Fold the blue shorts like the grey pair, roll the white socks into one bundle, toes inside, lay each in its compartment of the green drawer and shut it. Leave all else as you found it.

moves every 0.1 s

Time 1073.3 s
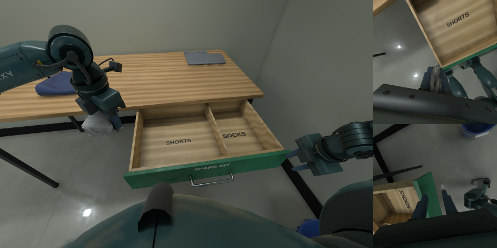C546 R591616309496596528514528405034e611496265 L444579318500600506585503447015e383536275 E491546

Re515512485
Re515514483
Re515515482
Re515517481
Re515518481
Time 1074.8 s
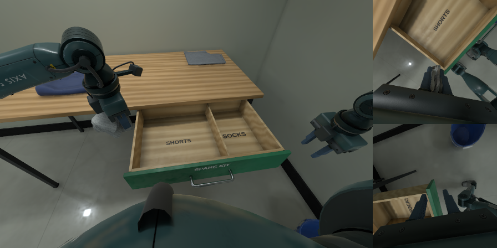C546 R603603315498599512514512402040e621504249 L452579320500599513552511415015e387536279 E491546

R510484513496500499504 L512499503504519503500
R510485513496500499500 L512499503504519503500
R509485514496500499500e500503508 L512500503505518503500
R508486513497500500500e498501510 L512500503504517502500
R507487513497499500504e499503509 L511499503504516502500
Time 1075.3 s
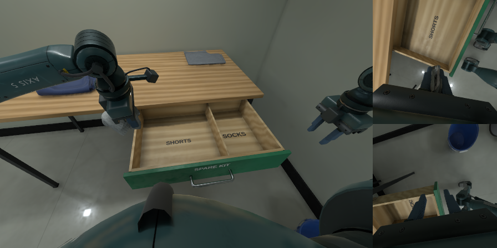C546 R607595321499600505514505401044e621506253 L458579321501598520524520405015e390535282 E491546

R506488512497499499500 L510499502503514502500
R506490511498500499500 L509500502503513502500
R505491509499500499500 L507500502503511502500
R504492507499500500500 L506500501502509502500
R502495504499500500500 L504500500501506501500
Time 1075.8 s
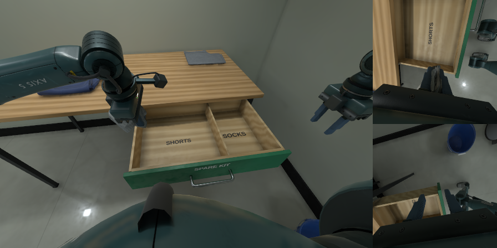C546 R611589327500600501515501401048e621507257 L463578322503597525501525403015e392535284 E491546

R501499501499500500503
R500500500
hold
hold
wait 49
B501496500
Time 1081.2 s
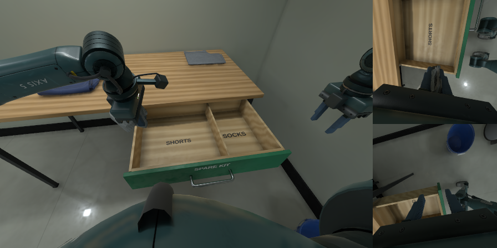C546 R611588328500600500515500401051e621507257 L463578322503597526498526403015e392535284 E491546

B502489500
B502482500
B503476500
B504472500
B504469500
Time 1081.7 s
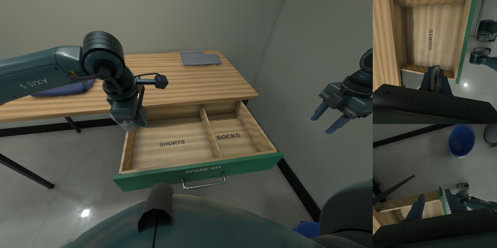C546 R611588328500600500515500401051e621507257 L463578322503597526498526403015e392535284 E491546

B504466500
B505465500
B505466500
L500500501 B504468501
B504471501
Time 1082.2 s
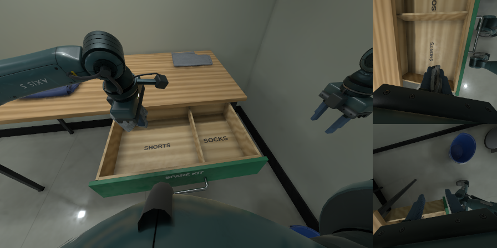C546 R611588327500600500515500401051e621507257 L463578322503597526498526403015e392535283 E491546

B503476500
B502481500
B502487500
B501494500
hold
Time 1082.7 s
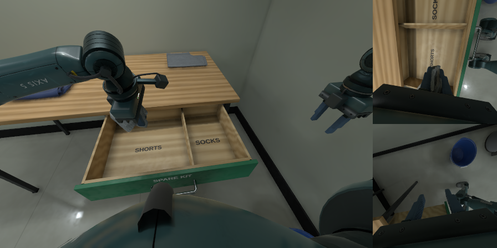C546 R611588328500600500515500401051e621507257 L463578322503597526498526403015e392535284 E491546

hold
hold
hold
hold
hold
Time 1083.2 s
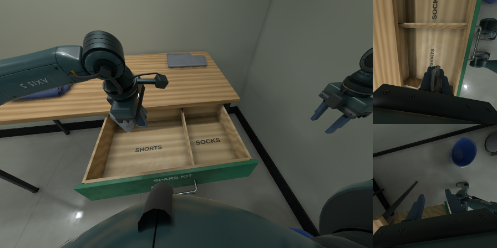C546 R611588328500600500515500401051e621507257 L463578322503597526498526403015e392535284 E491546

L509503504502501500500
L518507508504502500500
L526509511505502501500
L530510513505502500500
L533512515506502500500
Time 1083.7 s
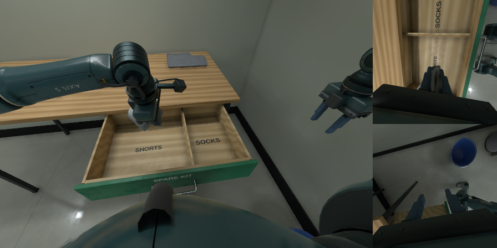C546 R611588328500600500515500401051e621507257 L475582328503595532497532405015e400537289 E491546

L535513517507503500500
L538513517508503500500
L538514517508503500500
L537515517508503500500
L535515517508502500500
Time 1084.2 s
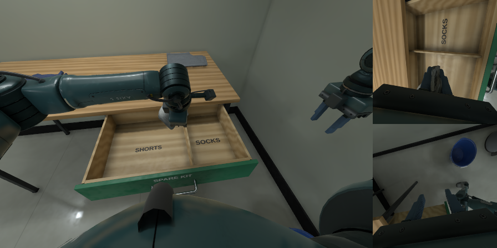C546 R611588328500600500515500401051e621507257 L495590337505590544493544410015e418540297 E491546

L533514516507502500500
L530515515506502500500
L526516514506502500500
L524518514506502500500
L523519514506501500500
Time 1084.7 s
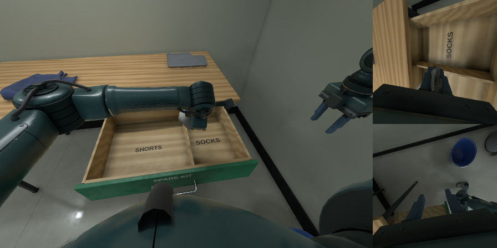C546 R611588328500600500515500401051e621507257 L510599345506585552491553416015e433545299 E491546

L522521514505501500500
L521521514505501500500
L520522513505501500500
L519520512505501499500
L516518511504501499500
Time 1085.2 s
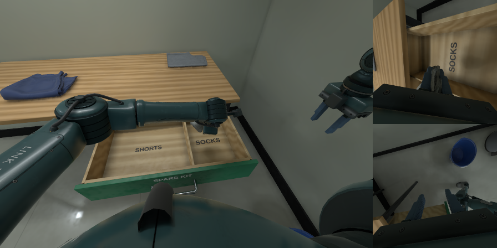C546 R611588328500600500515500401051e621507257 L520610351507581558491559420015e446552299 E491546

L513514509503501500500
L510511507503501500500
L506506503
hold
hold
L499499501501500501500
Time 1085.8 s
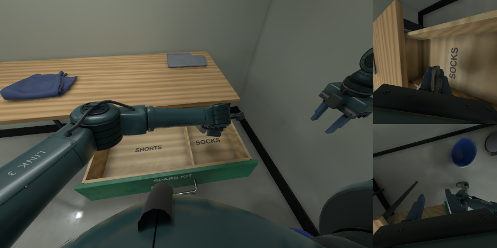C546 R611588328500600500515500401051e621507257 L524615354508579561491561421015e451555297 E491546

hold
hold
L500500500501500500500
hold
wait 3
L500507502
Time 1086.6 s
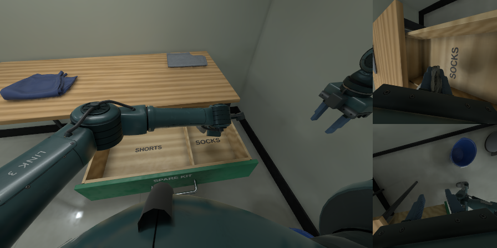C546 R611588328500600500515500401051e621507257 L524615354507579561491562422015e452555297 E491546

L500515505
L501521506
L501524507
L501525508
L501526507
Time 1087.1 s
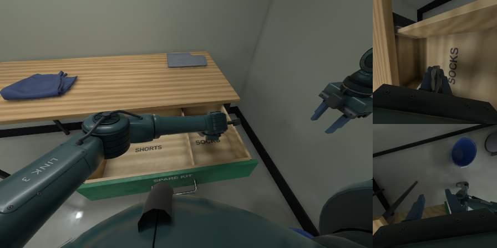C546 R611588328500600500515500401051e621507257 L524626358507579561491561422015e455561295 E491546

L501523505
L500520504
L500516502
L500513501
L500511501
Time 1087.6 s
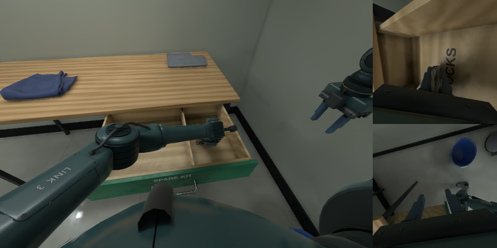C546 R611588328500600500515500401051e621507257 L525636359507579561491561422015e460567292 E491546

L500510500
L501509499
L500506500
L500503500
hold
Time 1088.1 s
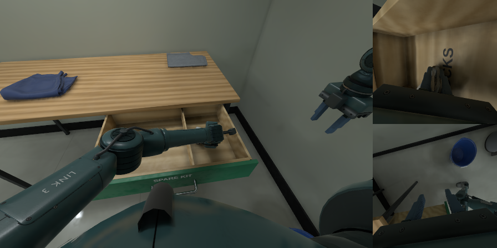C546 R611588328500600500515500401051e621507257 L525640359507579561491562422015e461569291 E491546

hold
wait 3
L500499500501500500507
L500499500500500500510
L500499500
L500498500500500500507
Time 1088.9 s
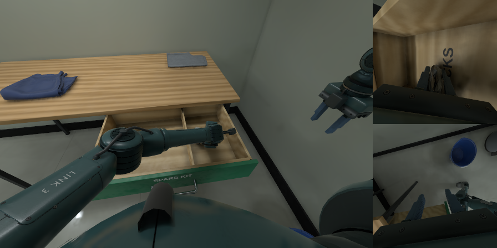C546 R611588328500600500515500401051e621507257 L525640359507579561491561422025e461569291 E491546

L500498499
L500498498500500500507
L500497497
L499497496500500500508
L499497496
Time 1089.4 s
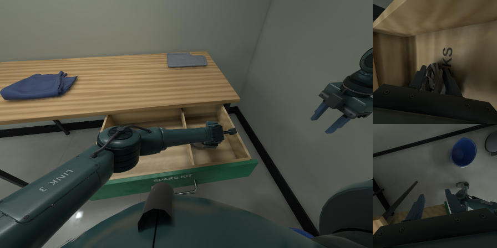C546 R611588328500600500515500401051e621507257 L524639358507579561491561422047e459568292 E491546

L500497497500500500507
L500498497
L500499497
hold
hold
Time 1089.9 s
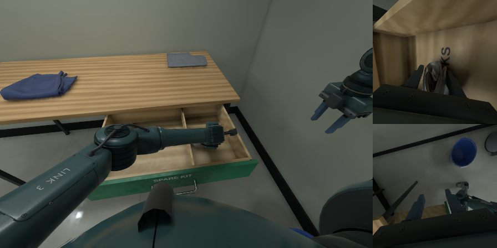C546 R611588328500600500515500401051e621507257 L524638356507579561491561422054e458567292 E491546

hold
L500500500
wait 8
L504500500500501499500
L508499499500502498503
L512499499500503497500
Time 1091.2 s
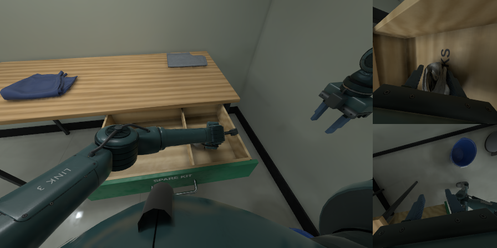C546 R611588328500600500515500401051e621507257 L526638356509579561491562422057e459567292 E491546

L513500499500503496500
L514500499499503496500
L515499499499503496500
L515499498500503496500
L513499497500503496503
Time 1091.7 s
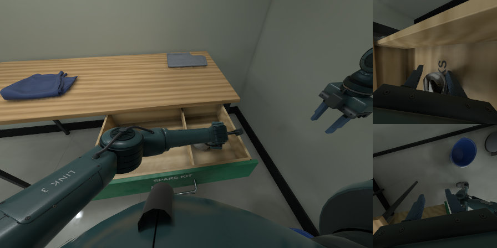C546 R611588328500600500515500401051e621507257 L533637356517578559491561422057e462568291 E491546

L510499497500503497500
L507498497500502498500
L504494497
L501489497
L500482497
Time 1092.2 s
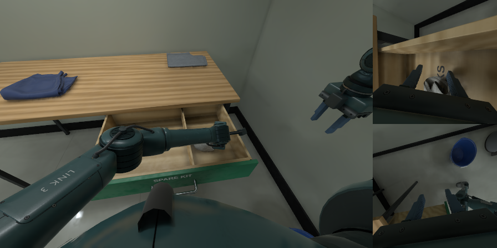C546 R611588328500600500515500401051e621507257 L537635354523578559491562422060e461567292 E491546

L500476497
L501472496
L500472495
L495472493498499500500
L490472490497498500500
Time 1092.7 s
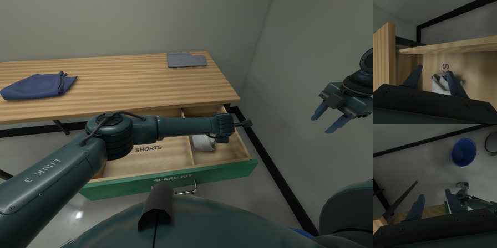C546 R611588328500600500515500401051e621507257 L536620351522578558491561421060e456560295 E491546

L482469487495497501500
L476468484493497502500
L470468482492496502500
L467469480491495502500
L466470481491495501500
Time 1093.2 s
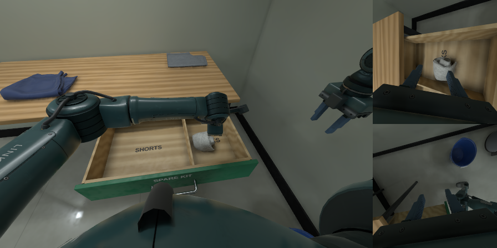C546 R611588328500600500515500401051e621507257 L525605344517584551495552415060e441550299 E491546

L468473482491496501500
L474479486493496502500
L481484489494497502500
L490492494
hold
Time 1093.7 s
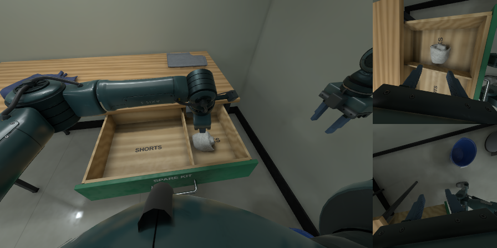C546 R611588328500600500515500401051e621507257 L511593336512591541500541409060e431544299 E491546

L500500500
L500500500
hold
B500502500
B500504500
B500507500
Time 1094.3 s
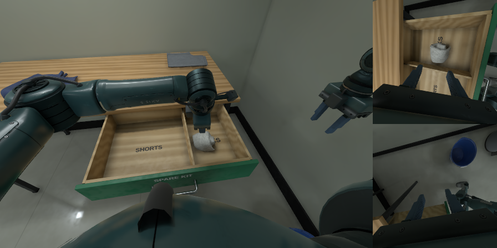C546 R611588328500600500515500401051e620507257 L511593336512591540500541409060e431544299 E491546

B500509500
B501512500
B501515500
B501518500
B501520500
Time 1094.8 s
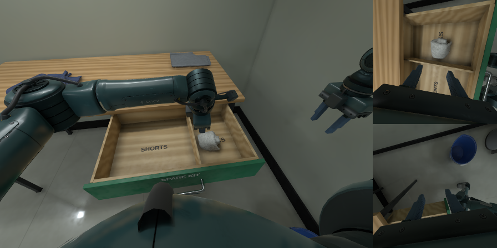C546 R611588328500600500515500401051e620507257 L511593336512591540500541409060e430544299 E491546

B501522499
B501525499
B501527500
B501529500
B501530500
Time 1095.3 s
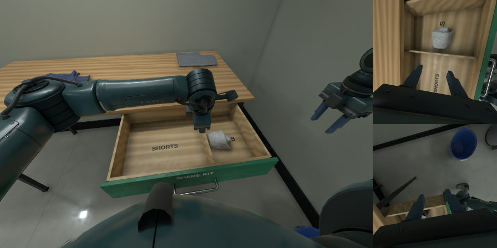C546 R611588328500600500515500401051e621507257 L511593336512591540500541409060e431544299 E491546

B501532500
B501534500
B502536499
B502537499
B502537500
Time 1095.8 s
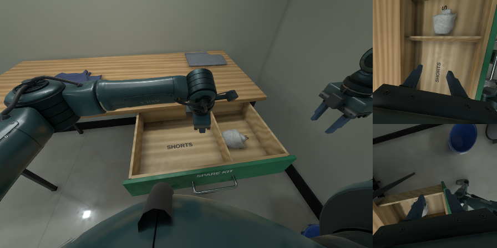C546 R611588328500600500515500401051e619507257 L511593336512591541500541409060e429544299 E491546

B501538500
B501539500
B501540499
B502541499
B502541500
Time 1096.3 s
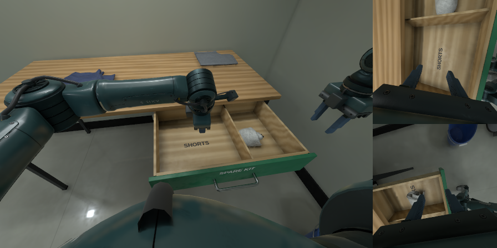C546 R611588328500600500515500401051e621507257 L511593336512591540500541409060e431544299 E491546

B502540500
B502539500
B502539499
B501539499
B501538500
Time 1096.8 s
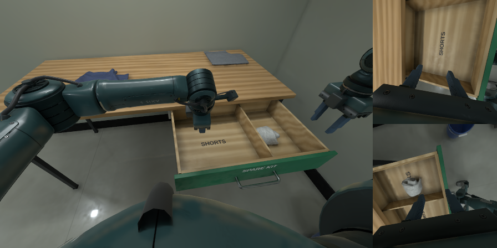C546 R611588328500600500515500401051e621507257 L511593336512591540500541409060e431544299 E491546

B501537500
B502535500
B502534500
B501533500
B501531499
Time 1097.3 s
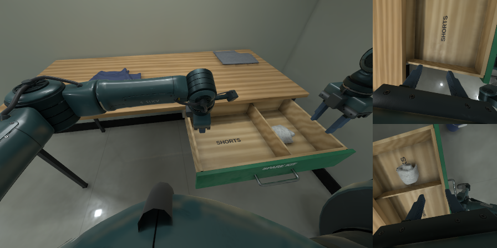C546 R611588327500600500515500401051e621507257 L511593336512591540500541409060e431544299 E491546

B501529499
B501527500
B501525500
B501522500
B501520500
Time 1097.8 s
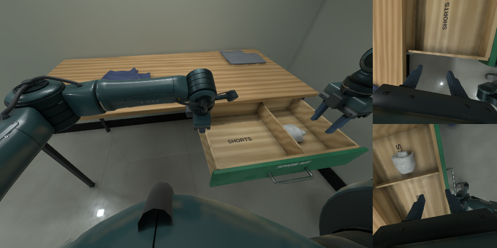C546 R611588328500600500515500401051e621507257 L511593336512591540500541409060e431544299 E491546

B501518500
B501515500
B500512500
B500510500
B500507499
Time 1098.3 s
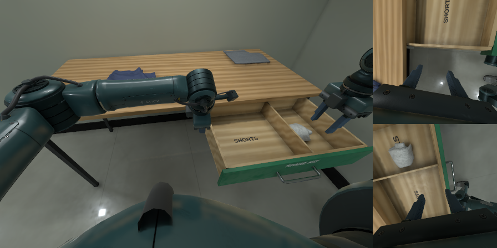C546 R611588328500600500515500401051e620507257 L511593336512591540500541409060e431544299 E491546

B500504500
B501502500
B505504500
B513509500
B522515500
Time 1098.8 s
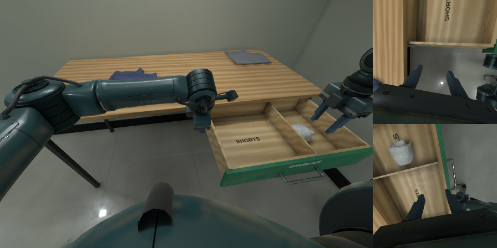C545 R611588328500600500515500401051e620507258 L511593336512591541500541409060e431544300 E491546

B531521499
B538526499
B543530499
B547532500
B551534500
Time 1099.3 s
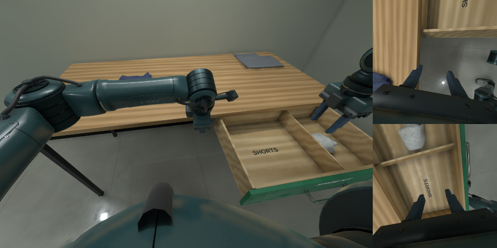C546 R611588328500600500515500401051e621507258 L511593336512591541500541409060e431544299 E491546

B553536499
B553536499
B551535499
B547532500
B543529500
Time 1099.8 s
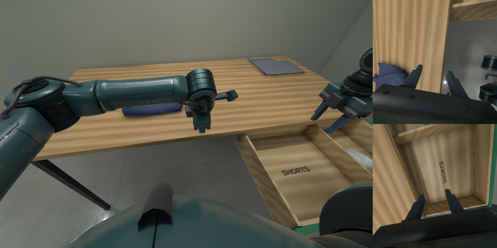C546 R611588327500600500515500401051e621507257 L511593336512591540500541409060e431544299 E491546

B537525499
B530521499
B522516500
B514510500
B506504500
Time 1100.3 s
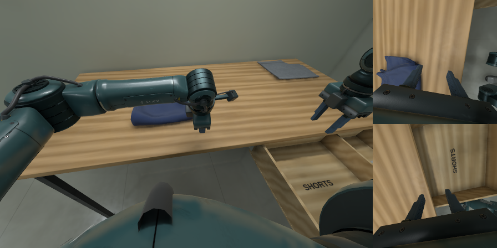C546 R611588327500600500515500401051e621507257 L511593335512591540500541409060e431544299 E491546

hold
hold
hold
hold
hold
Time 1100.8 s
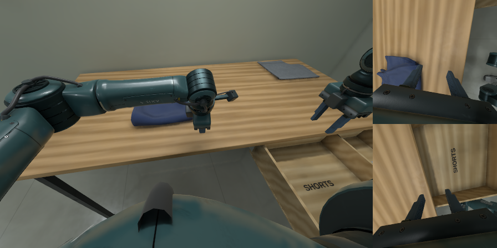C546 R611588328500600500515500401051e621507257 L511593336512591540500541409060e431544299 E491546

Re507514497
Re513528494
Re514534494
R501500500e512536496
Re510537497
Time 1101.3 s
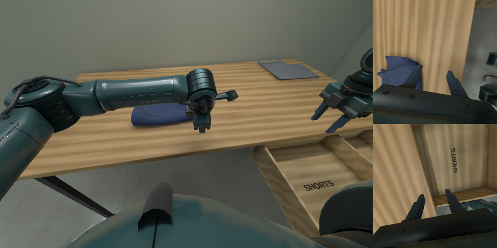C546 R611588327500600500515500401051e626521255 L511593336512591540500541409060e431544299 E491546

Re508537497
R500500500e505534500
Re503527500
R501500500e502517499
Re501510501
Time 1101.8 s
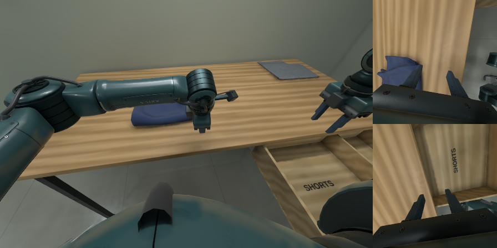C546 R611588328499600500515500401051e629536255 L511593336512591540500541409060e431544299 E491546

Re501505500
Re500502500
R500500499e501501499
Re501501499
hold
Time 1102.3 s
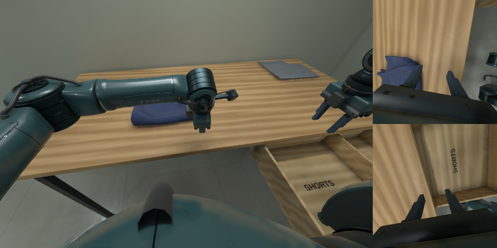C546 R611588327500600499515500401051e629537254 L511592336512591540500541409060e431544299 E491546

Re501500500
R500501500e501500500
Re501501500
hold
hold
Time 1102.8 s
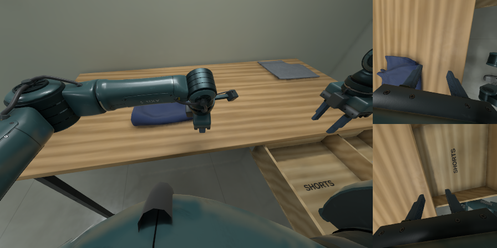C546 R611588327500600500515500401051e629538254 L511592336512591540500541409060e431544299 E491546

hold
R492499503 L495498500499499500500
R484499506 L489497501498499500500
R478499509 L484496501497499500500
R474499510 L482495501496498501500
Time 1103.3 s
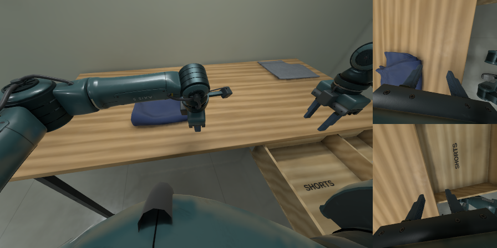C546 R605588330499600499515499401051e627546259 L507591336512592538501538408060e428543299 E491546

R471498512 L480494501496498501500
R468498512501500500503e488517525 L479494501495498501500
R465498513e488508525 L477494501495498501500
R464498513e486506527 L476494502495497501500
R463499513e485502528 L475494502495497500500
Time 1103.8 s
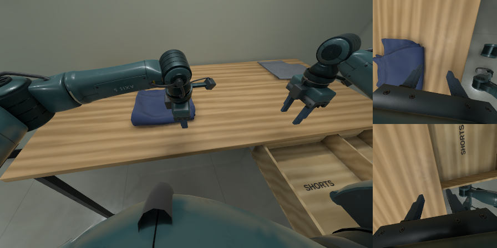C546 R585587337500600500515500401054e621556273 L494588336508595530505529405060e420541297 E491546

R462499513e485498527 L475495502495497500500
R461498513e483496528 L476496501495497501500
R462499512500499500500e483495526 L477496502495498501500
R463499511e483494524 L477497503495498501500
R463499509500500500503e483491523 L478498502495498501500
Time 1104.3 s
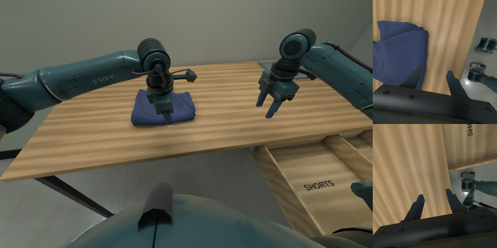C546 R564586344500600500516500401054e612554288 L481586338506598521509521403060e412540295 E491546

R462500508e482490522 L480499502496498501500
R461500508e481491521 L480500503496498501500
R458500507500500501500e477490523 L479501504495498501500
R456500506e476491522 L478501504495498501500
R454500506e471494523 L478500504495498501500
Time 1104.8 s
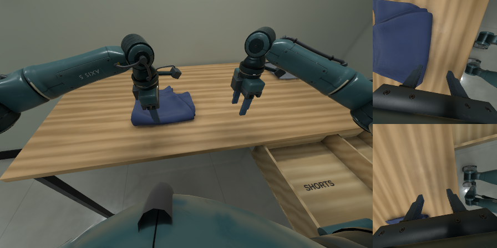C546 R542586348500600500516500401057e600548300 L470586339504599513512513402060e406540292 E491546

R453500506 L478500504495499501500
R453500505e466496521 L479500505496499502500
R455500505e468490518 L480500505496498502500
R458500504 L481500504496498501500
R459500504500500500503 L481500504496499501500
